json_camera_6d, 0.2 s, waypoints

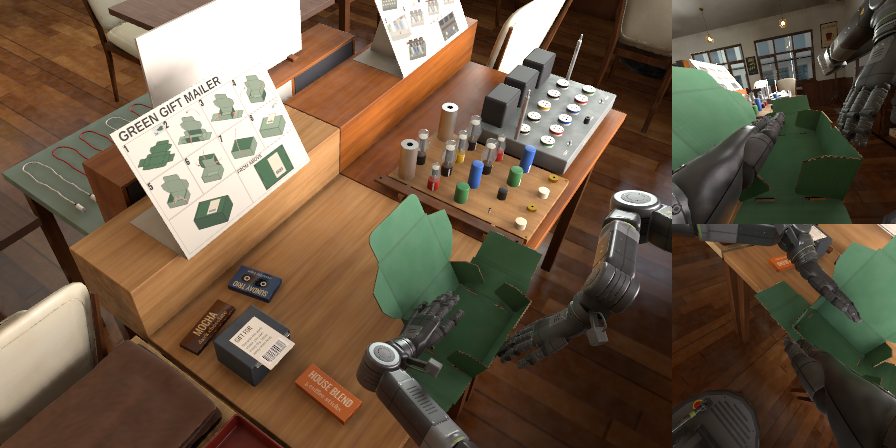R 435 287 1134, 25 85 46, -89 2 46, 29, tips 56 104 74, 27 143 97, 4 153 102, -17 144 98, -40 123 86. L 239 257 1219, 62 43 65, -27 90 -35, 29, tips 55 -104 74, 27 -143 97, 4 -153 102, -17 -142 101, -40 -123 85. Base. Camera 1858, 0 -71 -70
{"right": {"position": [0.435, 0.287, 1.134], "rotation": [-0.386, 0.525, -0.758, -0.886, 0.016, 0.463], "gripper": 0.029, "thumb": [0.056, 0.104, 0.074], "index": [0.027, 0.143, 0.097], "middle": [0.004, 0.153, 0.102], "ring": [-0.017, 0.144, 0.098], "little": [-0.040, 0.123, 0.086]}, "left": {"position": [0.239, 0.257, 1.219], "rotation": [0.736, -0.042, -0.676, -0.266, 0.900, -0.346], "gripper": 0.029, "thumb": [0.055, -0.104, 0.074], "index": [0.027, -0.143, 0.097], "middle": [0.004, -0.153, 0.102], "ring": [-0.017, -0.142, 0.101], "little": [-0.040, -0.123, 0.085]}, "base": [0.000, 0.000, 0.000]}

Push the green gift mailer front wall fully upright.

{"right": {"position": [0.426, 0.279, 1.137], "rotation": [-0.387, 0.524, -0.758, -0.886, 0.015, 0.463], "gripper": 0.029, "thumb": [0.056, 0.104, 0.074], "index": [0.027, 0.143, 0.097], "middle": [0.004, 0.153, 0.102], "ring": [-0.018, 0.145, 0.097], "little": [-0.039, 0.122, 0.086]}, "left": {"position": [0.252, 0.270, 1.217], "rotation": [0.753, -0.013, -0.658, -0.278, 0.900, -0.336], "gripper": 0.029, "thumb": [0.056, -0.104, 0.074], "index": [0.027, -0.144, 0.096], "middle": [0.004, -0.153, 0.102], "ring": [-0.018, -0.145, 0.097], "little": [-0.040, -0.123, 0.085]}, "base": [0.000, 0.000, 0.000]}
